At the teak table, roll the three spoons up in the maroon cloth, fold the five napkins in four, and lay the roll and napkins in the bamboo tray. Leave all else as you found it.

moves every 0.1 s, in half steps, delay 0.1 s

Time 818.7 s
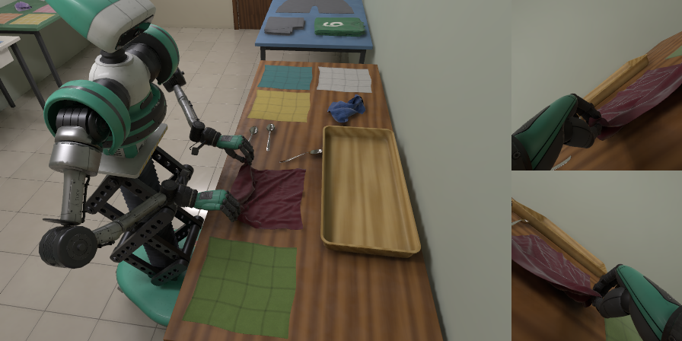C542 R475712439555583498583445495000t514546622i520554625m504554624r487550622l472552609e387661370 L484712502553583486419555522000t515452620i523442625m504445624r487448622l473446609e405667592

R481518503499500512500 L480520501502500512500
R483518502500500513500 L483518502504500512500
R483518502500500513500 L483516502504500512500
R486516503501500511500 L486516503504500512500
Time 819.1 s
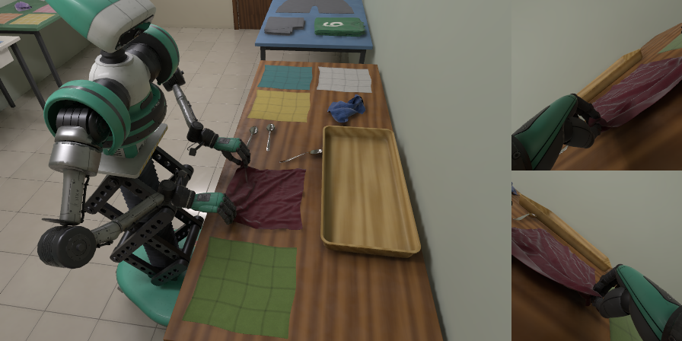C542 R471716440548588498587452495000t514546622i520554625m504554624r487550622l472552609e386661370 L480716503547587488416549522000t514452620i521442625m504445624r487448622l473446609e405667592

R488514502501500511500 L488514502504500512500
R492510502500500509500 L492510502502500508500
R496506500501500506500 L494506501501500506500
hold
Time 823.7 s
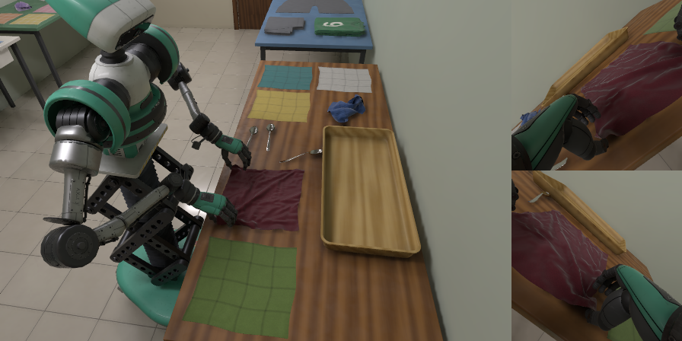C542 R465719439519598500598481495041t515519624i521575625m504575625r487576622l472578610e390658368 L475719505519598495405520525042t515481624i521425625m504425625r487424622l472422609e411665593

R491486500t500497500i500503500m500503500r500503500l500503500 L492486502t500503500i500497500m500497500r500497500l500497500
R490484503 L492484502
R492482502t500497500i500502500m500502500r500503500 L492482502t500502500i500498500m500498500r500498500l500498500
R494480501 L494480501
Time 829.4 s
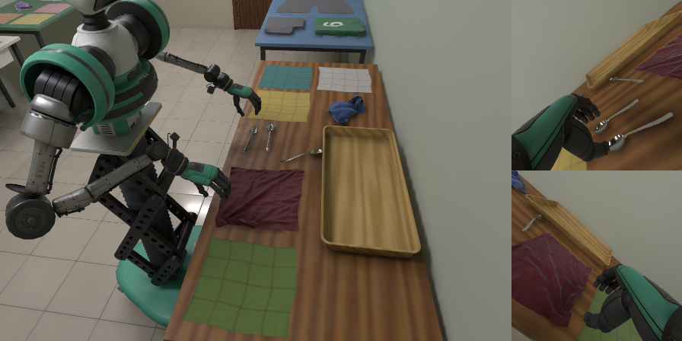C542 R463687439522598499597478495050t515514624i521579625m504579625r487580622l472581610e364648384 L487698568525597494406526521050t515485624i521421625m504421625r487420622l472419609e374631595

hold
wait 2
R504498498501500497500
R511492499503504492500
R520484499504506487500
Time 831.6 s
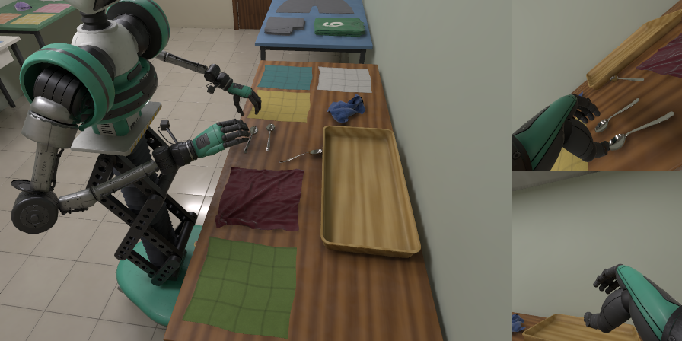C542 R481647460570537561560422480050t515514624i521579625m504579625r487580622l472581610e361653393 L487698568525597494406526521050t515485624i521421625m504421625r487420622l472419609e374631595

R478554527466470518500e492508520
R482574505459480526500e491506518
R485588485459490533500e490506519
R489594463459502537500e491506521
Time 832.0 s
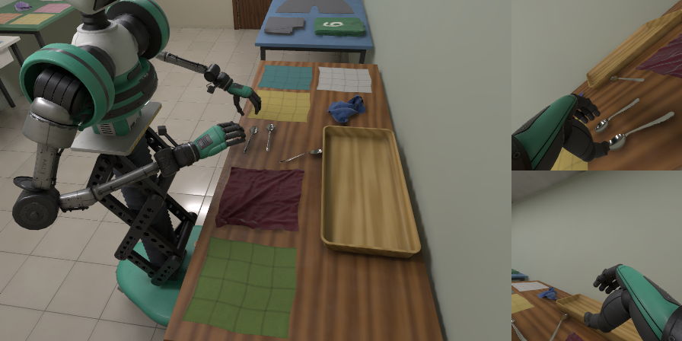C542 R475658466551558564570429509050t515514624i521579625m504579625r487580622l472581610e359655398 L487697568525597494406526521050t515485624i521421625m504421625r487420622l472419609e374631595

R493592443460512541500e491506523
R492588428460520541500e491506523
R491578419462526540500e493506522
R488568412465532536500e494504519
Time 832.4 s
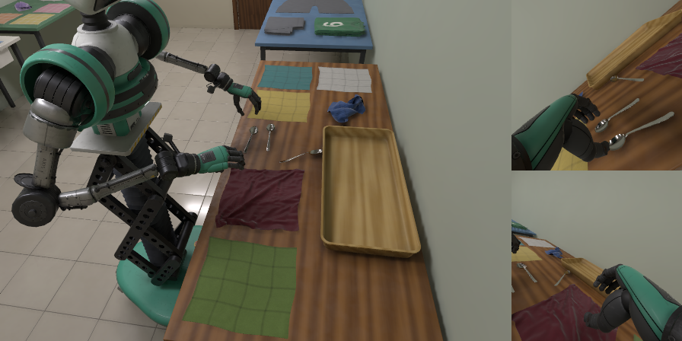C542 R473678455534584542587455520050t515514624i521579625m504579625r487580622l472581610e357656401 L487697568525597494406526521050t515485624i521421625m504421625r487420622l472419609e374631595

R487556410469534532500e494504519
R483544412472536528500e493504517
R482534419476534524500e497504515
R484524430479532520500e498502513
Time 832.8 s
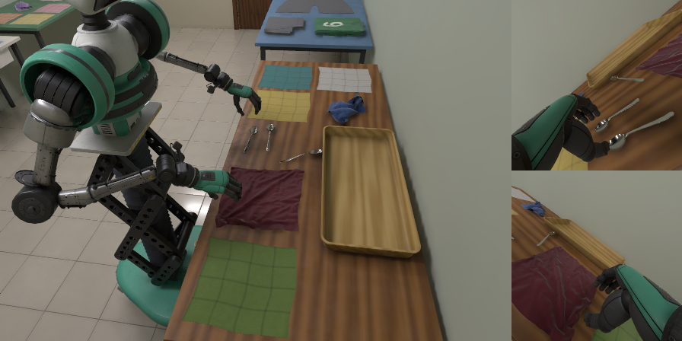C542 R470691436520597516598479506050t515514624i521579625m504579625r487580622l472581610e355657404 L487697568525597494406526521050t515485624i521421625m504421625r487420622l472419609e374631595

R486518442483526516500e499502512
R488510456488520511500e500502509
R490506472490514507500e498502505
R494502485
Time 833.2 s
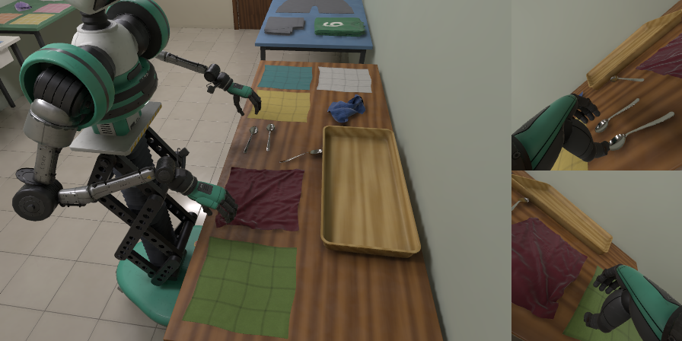C542 R466695423510599502599490488050t515514624i521579625m504579625r487580622l472581610e355657407 L487697568525597494406526521050t515485624i521421625m504421625r487420622l472419609e374631595

hold
R502500499500500500500
hold
hold
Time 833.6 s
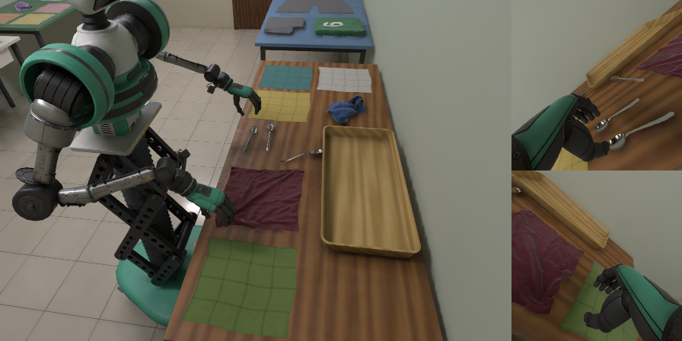C542 R465695421509600499599491485050t515514624i521579625m504579625r487580622l472581610e355657407 L487697568525597494406526521050t515485624i521421625m504421625r487420622l472419609e374631595

hold
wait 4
L500504500t500498500r500502500l501502500
L500508500t501493499i499503500m500502500r500505500l501504500
L500516500t500497500i500502500r500502500l500503500
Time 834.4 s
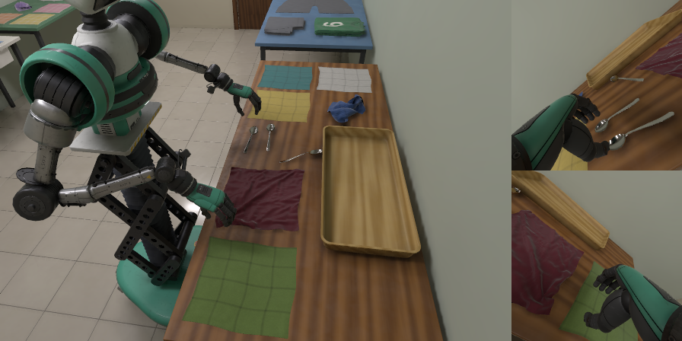C542 R466695421509600499598491485050t515514624i521579625m504579625r487580622l472581610e355657407 L487698568525597494406526521049t515484624i521421625m504421625r487421622l472420609e374631595

L502520499t500496500i500505500m500505500r500505500l500505500
L503528501i500505500m500505500
L501530502t500496500i500505500m500505500r500505500l500505500
L501534502t500496500i500505500m500505500r500504500
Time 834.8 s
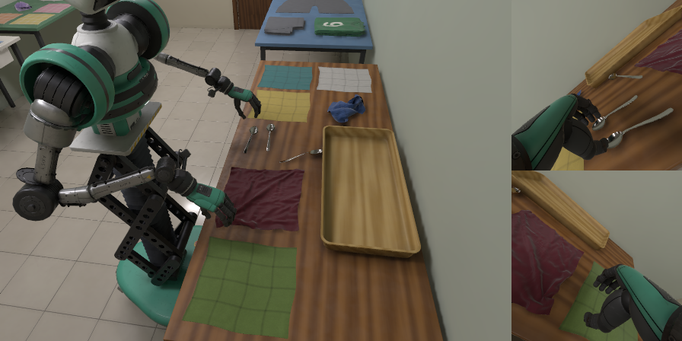C542 R466695421509600499599491485050t515514624i521579625m504579625r487580622l472581610e355657407 L487703568525597494406526521039t515480624i521426625m504426625r487426622l473425609e375633595

L501536502502500499500t500495499i500502500m500501500r500505500l500504500
L503534501t500499500i500501500m500502500r500502500l500502500
L500532500t500497500i500505500m500505500r500504500l500504500
L500528500t500497500m500505500r500503500
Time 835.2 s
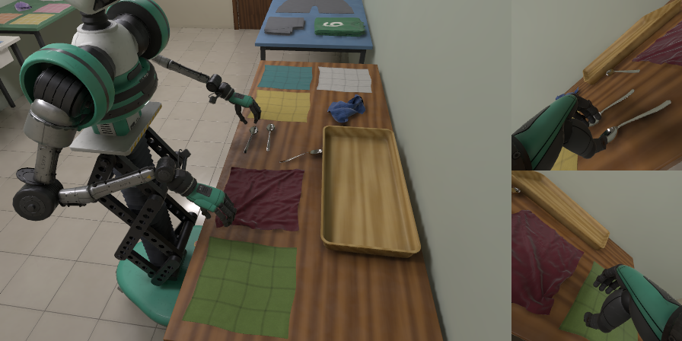C542 R466695421509600499599491485050t515514624i521579625m504579625r487580622l472581610e355657407 L487710569526597495406526521032t515476624i521430625m504429625r487431622l472429609e377635594

L500526500t500496500m500505500l500503500
L502522499t500494499i500502499m500501499
L501518502t501487497i500506498m500503499
L498518501t499500500i500501500m500501500
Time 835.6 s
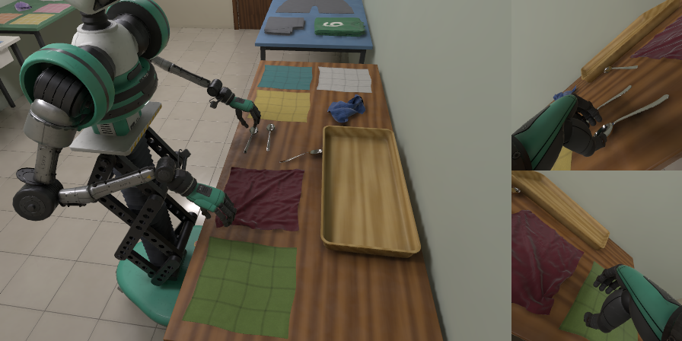C542 R466695421509600499599491485050t515514624i521579625m504579625r487580622l472581610e355657407 L488715569526597495406526521021t515471624i521435625m504434625r487434622l472432609e378637593

L500516500t500496499i500503500m500502500
L502516499t499507502i500497502m500499501
L500516500
L498514501
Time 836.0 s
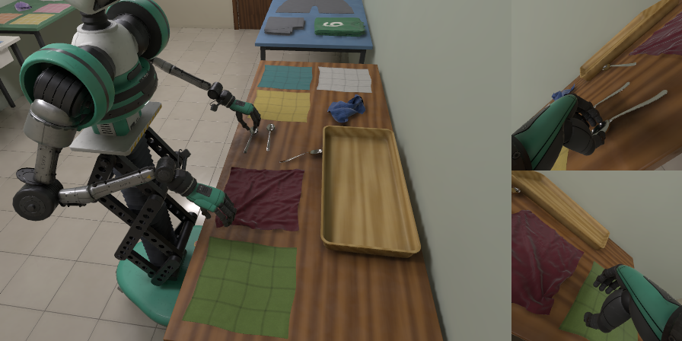C542 R466695421509600499599491485050t515514624i521579625m504579625r487580622l472581610e355657407 L488718569526597495406526521018t515469624i521436625m504435625r487434622l472432609e380639592

L500510500i500499500
L500506500
L500504500
L500502500
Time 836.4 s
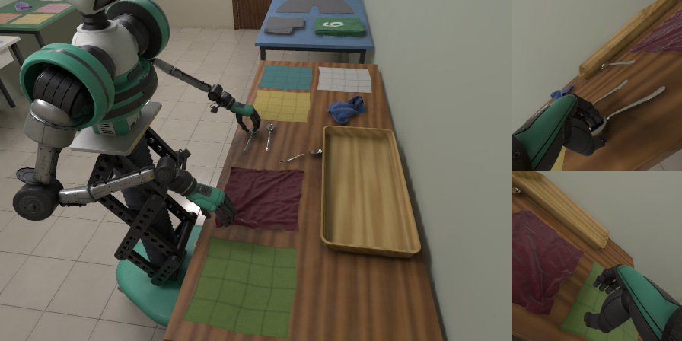C542 R466695421509600499599491485050t515514624i521579625m504579625r487580622l472581610e355657407 L488720569526597495406526521022t515472624i521435626m504435625r487434622l472432609e380639592

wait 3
Lt501497499i500503499m500501499r500502500l500502500
Lt501492498i500505499m500502499
Lt500499500i500501500m500501500r500504500l500503500
Lt500497500i500501500m500501500
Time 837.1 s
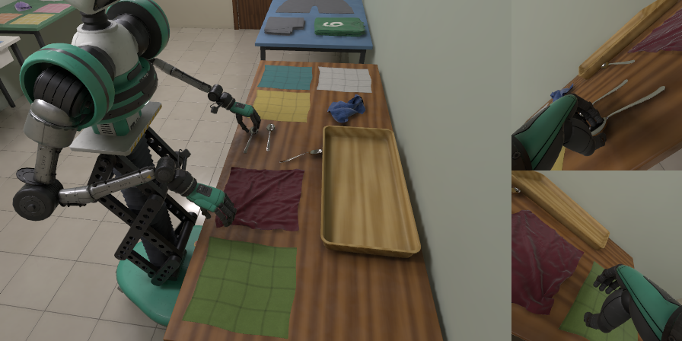C542 R466695421509600499599491485050t515514624i521579625m504579625r487580622l472581610e355657407 L488720569526597495406526521018t515469624i521437625m504435625r487435622l472434609e381639592

Lt500494499i500503499m500502500
Lt501488496i499507498m500504499
Lt500502500i500499500m500499500
Lt500501500i500500501m500501500
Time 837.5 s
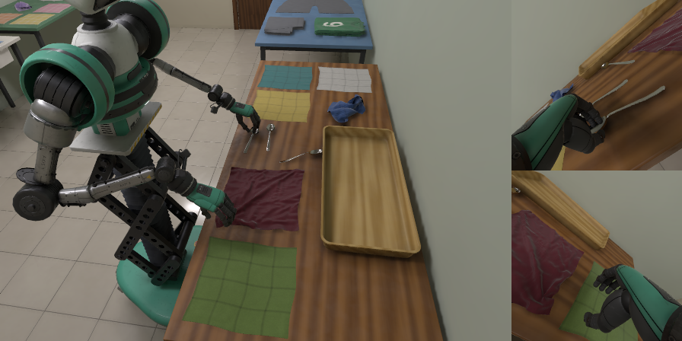C542 R466695421509600499599491485050t515514624i521579625m504579625r487580622l472581610e355657407 L488720569526597495406526521008t515462622i521441624m504438625r487438622l472435609e380639592

Lt500498500i500501500m500501500r500502500l500502500
Lt501490497i500506498m500503499
Lt500504502i500500501m500501501r500501500
Lt499505502i500498501m500499501r500504500l500504500
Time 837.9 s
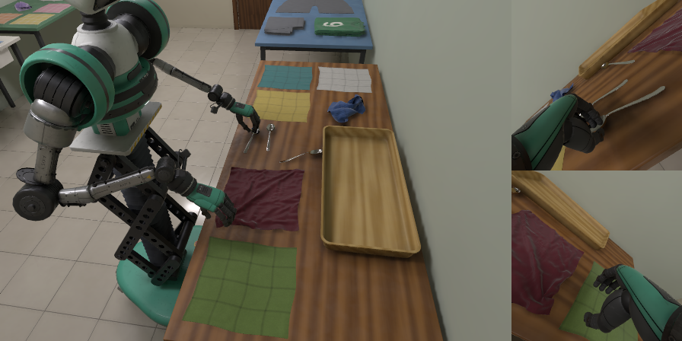C542 R466695421509600499599491485050t515514624i521579625m504579625r487580622l472581610e355657407 L488720569526597495406526521004t516460622i521443624m504439624r487439622l472437609e380639592

Lt500501500i500501500m500500501l500504500
Lt500503501i500499500m500501500r500499500l501500500
Lt500502501m500501500r500499500l501500500
Lt500498500i500501500l500499500
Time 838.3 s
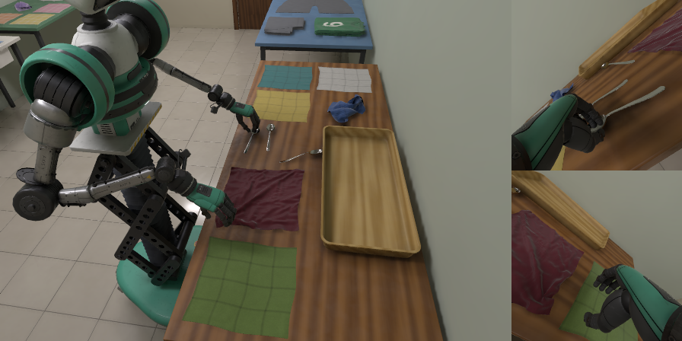C542 R466695421509600499599491485050t515514624i521579625m504579625r487580622l472581610e355657407 L488720569526597495406526521007t516463623i521442625m504439625r487442622l472440609e380639592

Lt500500501i500501500m500502500
Lt500497500m500501500
Lt500493498i500503499m500503499
Lt500501500i500500501m500501500
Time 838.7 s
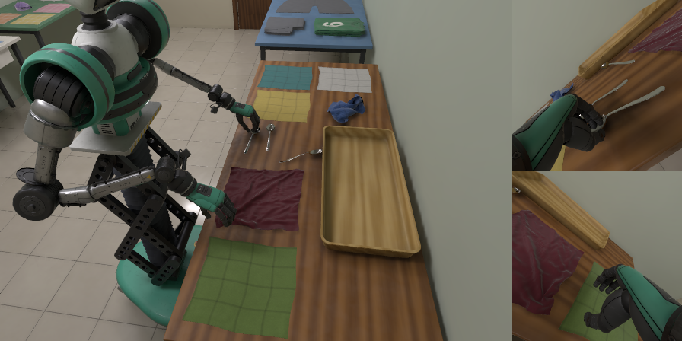C542 R466695421509600499599491485050t515514624i521579625m504579625r487580622l472581610e355657407 L488720569526597495406526521008t515464624i521442625m504441625r487441622l472439609e381639592

Lt500501500i500499500r500502500l500502500
Lt500497499i500501500r500505500l500505500
Lt501490497i500505498m500502499r500502500l500502500
Lt501487496i500506498m500503499r500503500l500502500
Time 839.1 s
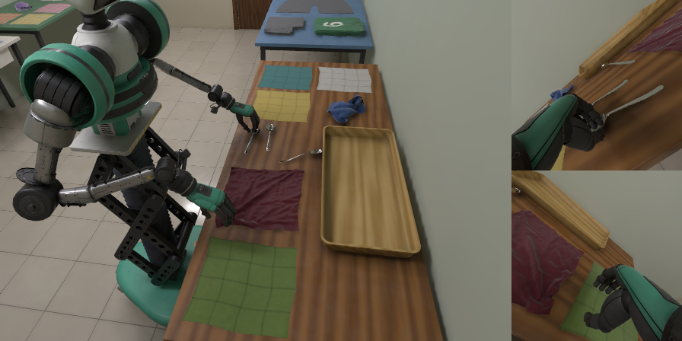C542 R466695421509600499599491485050t515514624i521579625m504579625r487580622l472581610e355657407 L488720569526597495406526521005t515462624i521442625m504442625r487443622l472441609e380639592

Lt500493498i500503499m500502499r500502500l500502500
Lt500497499
Lt500497499i500503499m500501500r500502500
Lt500503503i500502501m500503501r500503500l501503500
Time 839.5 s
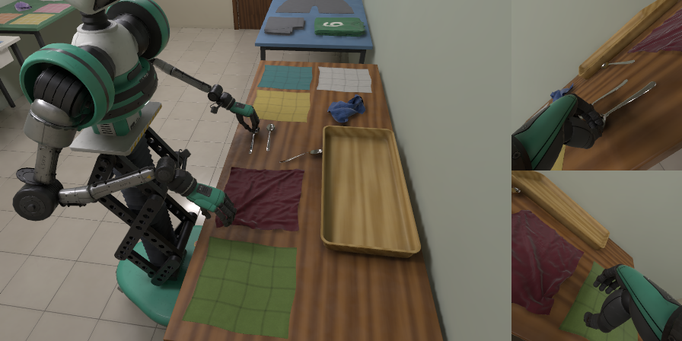C542 R466695421509600499599491485050t515514624i521579625m504579625r487580622l472581610e355657407 L488720569526597495406526521000t515455622i521445624m504444624r487446622l472445609e380639592

hold
Lt500501502i500503501m500504501
Lt500499500i500502500m500501500l500501500
Lt501493497i499505498m500502499
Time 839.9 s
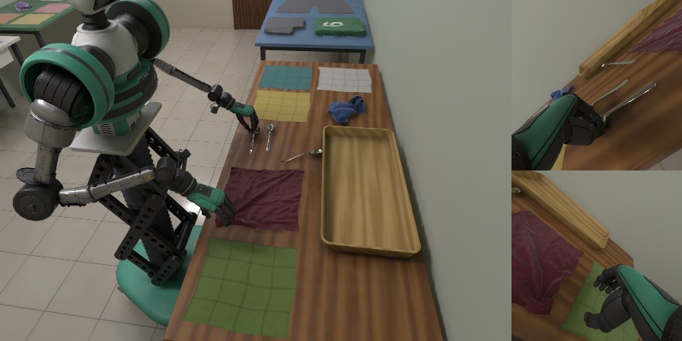C542 R466695421509600499599491485050t515514624i521579625m504579625r487580622l472581610e355657407 L488720569526597495406526521000t515458625i521446626m504448625r487449622l473447609e381639592

Lt501487495i499508497m500503498
hold
Lt500497499i500503499m500501500
L500498500
L500494500501498502500i500503499
L502490499
L502484499500498504500
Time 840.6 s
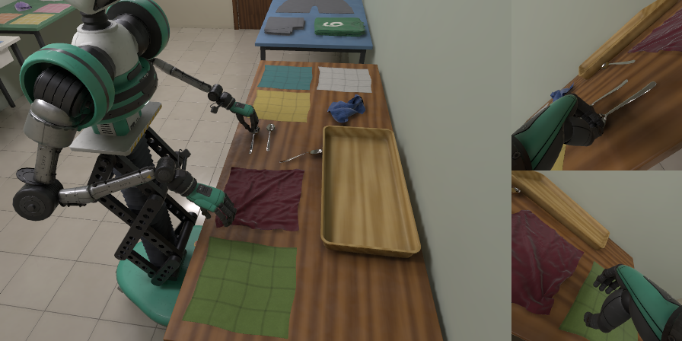C542 R466695421509600499599491485050t515514624i521579625m504579625r487580622l472581610e355657407 L488720569525597495406526521000t515456624i521447626m504449625r487449622l473447609e380640592

L503482501501496506500
L503484501501496506500
L502488499501496506500m500499500l500499500
L502490499502496508500t501501500i500500499m500498500r500498500l500497500
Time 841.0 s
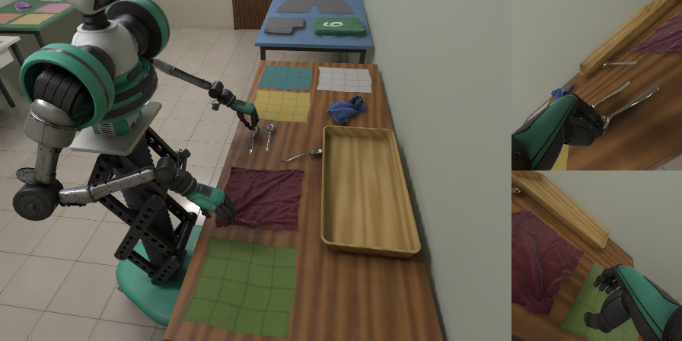C542 R466695421509600499599491485050t515514624i521579625m504579625r487580622l472581610e355657407 L488717569522597496404522519000t515456624i521446626m504449625r487449622l473447609e379640591

L504494498500496509500t501505500i500498499m500495500r500495500l500494500
L504496500500496509500t500509501i500494500m500493501r500492500l500494500
L503496501501496511500t500506500i500497500m500496500r500495500l500495500
L504496500503496510500t500508500i500494500m500494500r500493500l500493500
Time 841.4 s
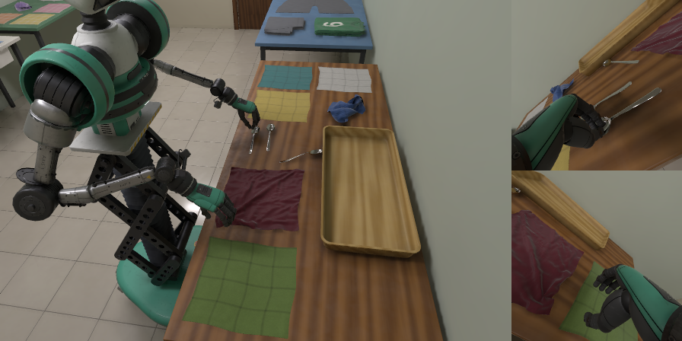C542 R466695421509600499598491485050t515514624i521579625m504579625r487580622l472581610e355657407 L488716569516599497403517517001t515460624i521444625m504444625r487444622l473442609e380642590

L504496498503496510500t500504500r500496500l500495500
L504498498501496511500t500506500i500494500m500494500r500494500l500494500
L503498501501496511500
L503498501502496508500t500506500i500495500m500495500r500495500l500495500
